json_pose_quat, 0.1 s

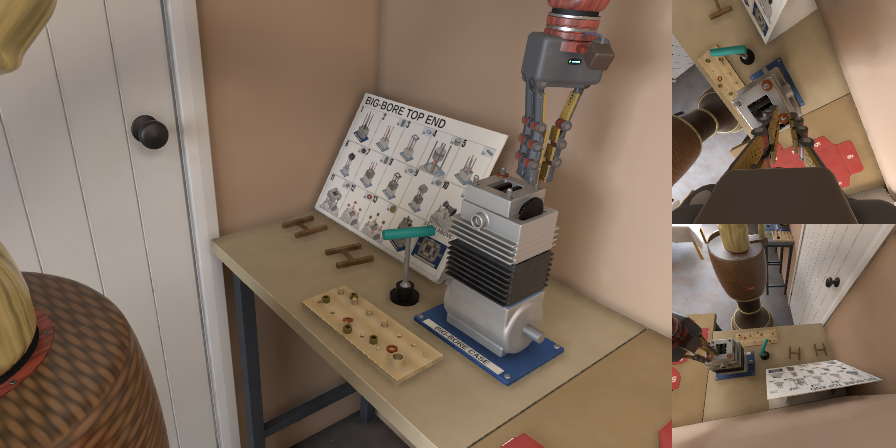R 706 -285 291, -4 5 -100, 71 -70 -6, 16. Base. Camera -58 -507 562, 71 54 -44, 61 -79 0
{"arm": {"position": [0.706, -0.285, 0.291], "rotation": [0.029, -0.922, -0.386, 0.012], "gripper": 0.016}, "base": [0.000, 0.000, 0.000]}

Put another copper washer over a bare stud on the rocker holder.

{"arm": {"position": [0.705, -0.285, 0.288], "rotation": [0.031, -0.922, -0.386, 0.013], "gripper": 0.031}}
